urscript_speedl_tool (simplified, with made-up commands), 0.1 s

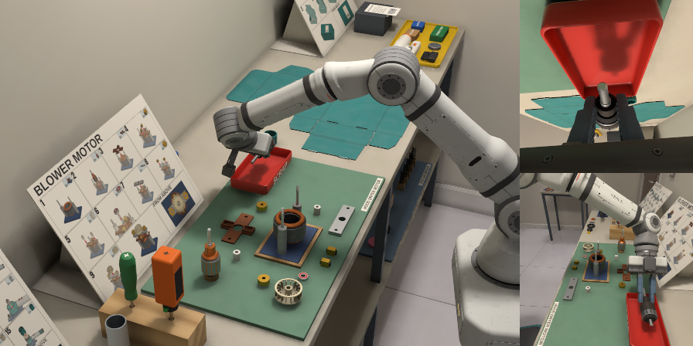R -4 979 1569, 27 71 65, -92 0 38, 21. Camera 1067, 0 55 83, 100 0 0

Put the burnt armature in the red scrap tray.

speedl(in_tool([0.016, 0.003, 0.017, 0.00, 0.00, 0.00]), a=5)
rq_move(255)
